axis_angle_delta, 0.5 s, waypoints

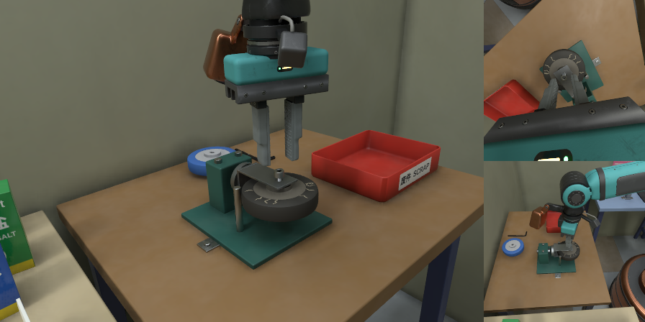R 700 1 124, 0 0 -100, 33 94 0, 27. Camera 382 297 296, 74 -55 -39, -62 -78 -6

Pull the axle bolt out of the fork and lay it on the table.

position: 0.0 0.0 -2.3; rotation: 0.72 0.69 -0.08 0.2
